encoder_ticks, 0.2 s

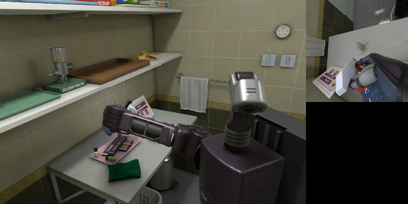R joints 109 29 103 83 28 30 10, 160 -720 1042, -29 -94 -19, -48 31 -82, 56, tips 16 13 107, 21 75 108, 3 90 105, -10 90 102, -21 44 90. Torso joints 641. Base. Camera 429 375 1564, -32 -87 -37, -93 36 -4
3290,2382,3223,2992,2363,2390,2162,56,16,13,107,21,75,108,3,90,105,-10,90,102,-21,44,90,641,0,0,2048

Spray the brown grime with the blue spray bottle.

3296,2383,3223,2994,2365,2388,2160,41,17,27,106,20,68,109,3,84,105,-10,85,102,-19,39,87,641,0,0,2048
